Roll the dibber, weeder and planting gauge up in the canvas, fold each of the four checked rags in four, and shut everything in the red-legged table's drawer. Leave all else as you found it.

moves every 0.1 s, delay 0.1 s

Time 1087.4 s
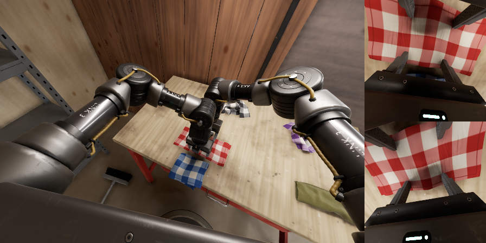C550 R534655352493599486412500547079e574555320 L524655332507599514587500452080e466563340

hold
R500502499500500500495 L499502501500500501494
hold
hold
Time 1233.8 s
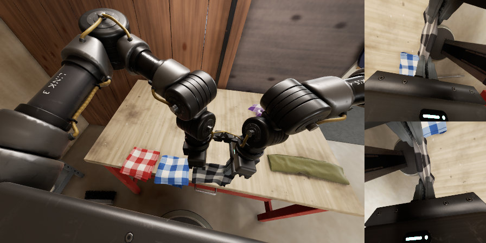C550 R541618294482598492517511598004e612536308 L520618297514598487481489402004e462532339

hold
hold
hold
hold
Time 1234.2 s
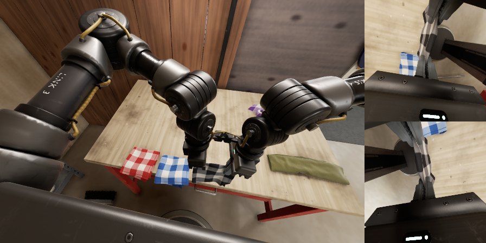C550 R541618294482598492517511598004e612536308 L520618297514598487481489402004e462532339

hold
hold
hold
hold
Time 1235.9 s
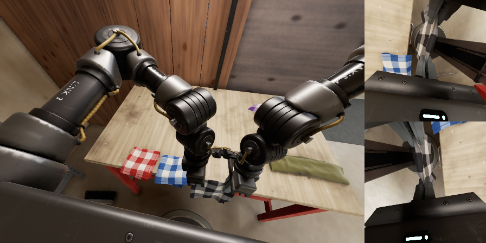C550 R540625280480596482516521596004e597517310 L519625284513596477480479404004e468542340

R501522495498500501500 L501522495
R499522497e501531508 L499523497
R498522498499500500500e505534507 L498522498499501500500
R500521500499500500500e510534505 L499521500
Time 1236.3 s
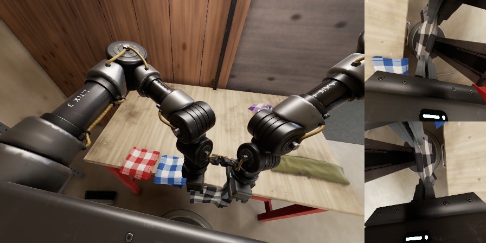C550 R539635278479596480516524596004e597530313 L518635282512596474480476405004e467552340

R501521503499500500500e509533503 L500520502499500500500
R501520504499500500500e509528502 L501520504499500500500
R501516506499500500500e510526499 L501517506498500500500
R501511508498500500500e512520497 L501511509498500500500
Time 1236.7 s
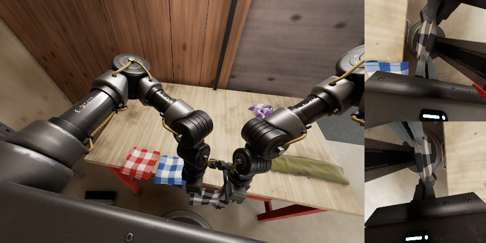C550 R539643279479595478516525595004e601542314 L518643283511595472480475405004e465559340

R502506510e511510497 L501506510498500500500
R503502513498500501500 L502501512498500500500
R503499515498500501500 L503499515498500501500
R503498515497500500500 L503498516497501501500
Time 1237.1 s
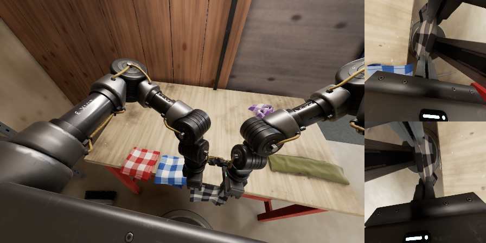C550 R540646284479595475515528595004e605545312 L519646288511594469480472406004e462560341

R502496515497500500500 L503497516497501500500
R502496515497500501500 L503496515497500500500
R503496515497500501500 L503496515497500501500
R503496515496500501500 L503495515497500501500
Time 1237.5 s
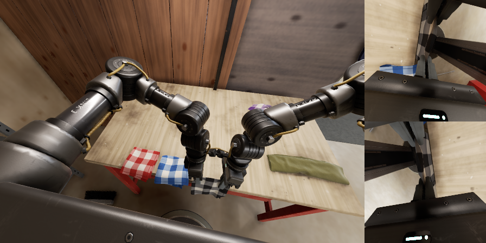C550 R541644290478593471515532594004e608543311 L520644294510593465480468408004e460558341

R503496515496500501500 L503496515497500500500
R502498515497500500500 L502498515497500500500
R502500514497499500500 L502501514497501501500
R502502513497499500500 L502503513497501501500
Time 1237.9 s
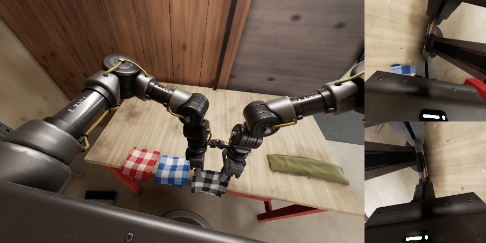C550 R542643296477592467514537592004e608542311 L521643300509592461480463409004e459558342

R503504512497500501500 L503504512497500500500
R503506511 L503505511497500500500
R502507511498500500500 L502507511e502499499
R502508510498500500500 L501508510498500501500
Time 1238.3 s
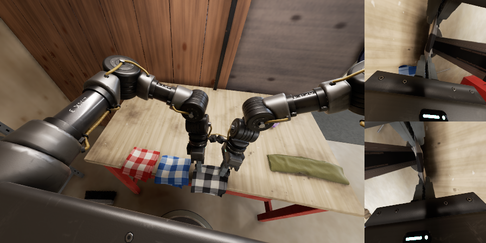C550 R543645302477590464513540591004e607544312 L522645305509590457480459411004e460558342

R502508509 L501508510
R502509508 L502509508
R501509507 L502509507
R501509507 L501509506
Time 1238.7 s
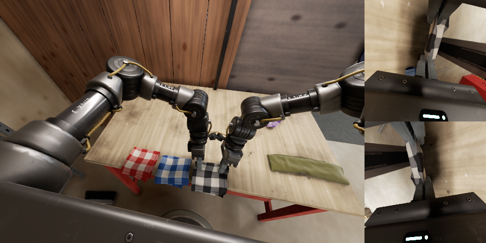C550 R544649305477590462513541590004e606547312 L523649309508589456480458411004e461560341

R501509506 L501509506
R501508505e501511500 L501509505
R501506504e502510500 L501506504
R501505503e501507501 L500504503
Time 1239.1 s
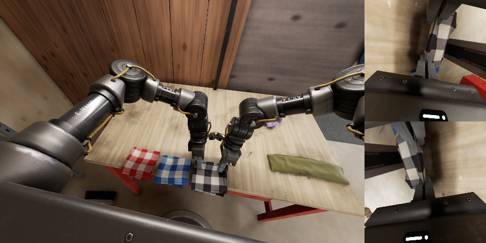C550 R545652308477590462513542590004e606550312 L524652312508589456480458411004e462561341

R500503502
R500502501500500500500
L500500500
R500501500
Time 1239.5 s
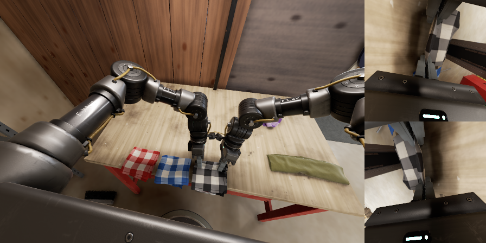C550 R545653308477589462513542590004e605551313 L523653312508590456480458411004e463562341

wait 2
L500500501
R500500501501500500500 L500499501501500500500
R500499502503500499500 L500498502503500499500
R500499503505500499510 L500498503504500499510
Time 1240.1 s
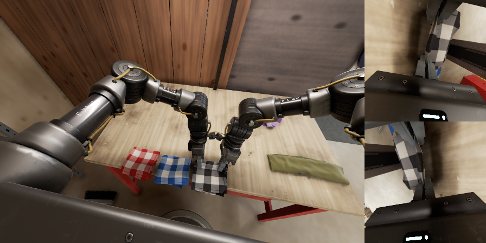C550 R545653309477590462513541590004e605551313 L524653313508590457480459411004e462561341

R500499504507501499504 L501498504506500499504
R501499505508501499509 L501498504507500499509
R501499504509501498500 L501499504508499498500
R501499504509501498510 L501500504509499498510
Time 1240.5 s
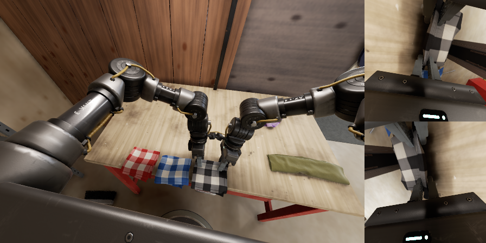C550 R545652310478593471515532594011e607549312 L524652314510593465480468408006e461559341

R500500504509500498500 L500500504510499498500
R501500504509500498508 L500500504509499499507
R501500504509501498500 L501501504509499499500
R501500505508501498500 L501500505508500498503
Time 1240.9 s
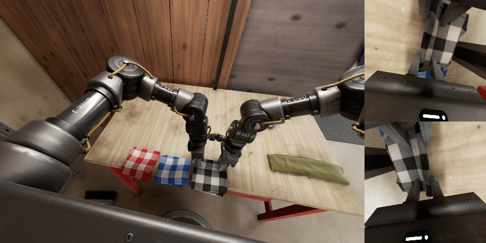C550 R545652312481597484516519597028e608548312 L524652316512597478481480404027e461558341

R501500507507501499500 L501500506507500498500
R501500508506500499503 L501500509506499499500
R502500510505500499500 L502500510505499500500
R503501511504500499500 L502500511504500500500
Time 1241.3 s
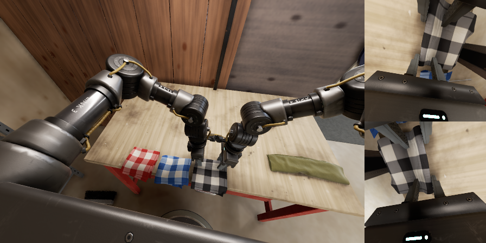C550 R546652315482598493517510598031e607547312 L525652319515598488481490402030e462557341

R503501512503501500500 L502501512503500499500
R502500512503501500500 L502501512502500499503
R502500513503500499500 L502500512502500499500
R502500513503500499503e496497501 L503500512503500500500e502495499
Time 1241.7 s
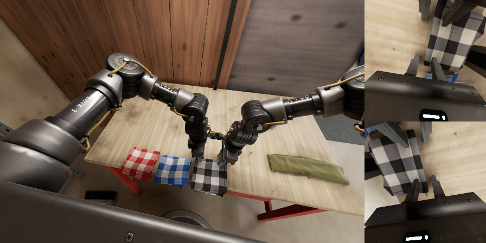C550 R547652320483598498518505598031e607547311 L525653324515598491481494402033e461557341

R502500512e496497501 L503500513503500500500e504495499
R503499512502500500500 L503499512503500500500
R503497511502500500500 L501497511
R504494510502500499500 L500494511502499500503
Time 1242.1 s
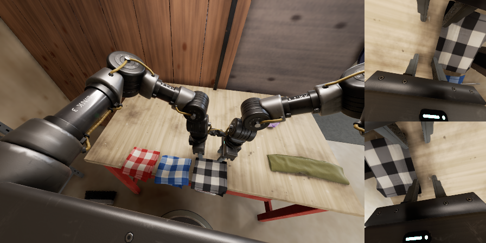C550 R548652325483599501518502598034e607546312 L527652329515599495481498402033e462555341

R505490508 L499490510
R507486507501500499504 L498486508501500500505
R508482505 L498482507
R509481504500500499504 L497480506501500501500
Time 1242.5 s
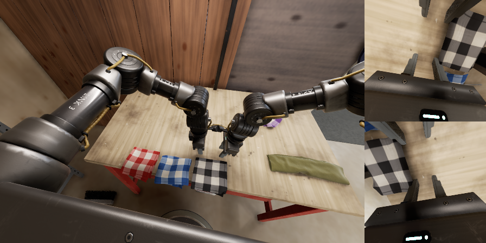C550 R551648328485599503518500598038e609542310 L526648333515599497482500402038e461551341

R508481503 L497481506
R507484503500500499500 L497484505500500501500
R505488502 L498488504
R503493501500500499500 L499493502500500501503
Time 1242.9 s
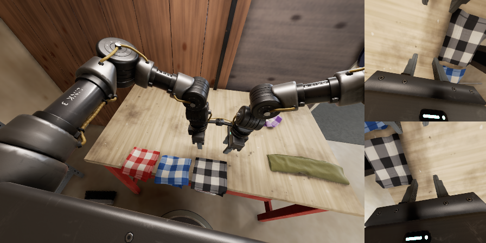C550 R554641330486599503518500598040e611536309 L525641335514599498482500402038e460546342

R502496501 L500497501
L500498500
hold
hold
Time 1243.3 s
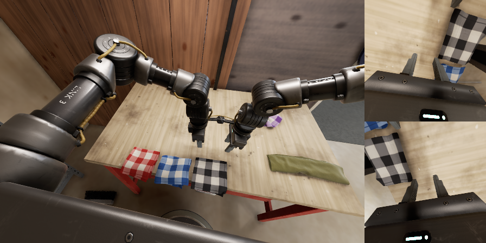C550 R554639330486599503518500598040e611535309 L525639335514599498482500402041e460545342

hold
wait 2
R503498499e500495499 L496498501
R507496498500500499500 L491496502
R514491497 L482492504500500501500
